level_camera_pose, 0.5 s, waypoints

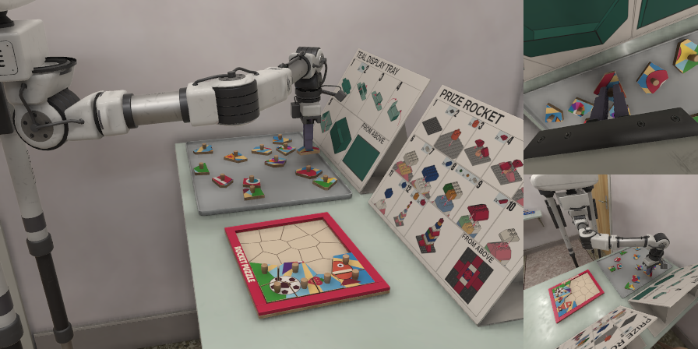R 114 469 1257, 1 100 0, 9 0 -100, 11. Base. Camera 526, -1 41 91, 100 2 0
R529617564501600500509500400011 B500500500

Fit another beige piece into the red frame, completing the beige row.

R527613518500600500547500412000
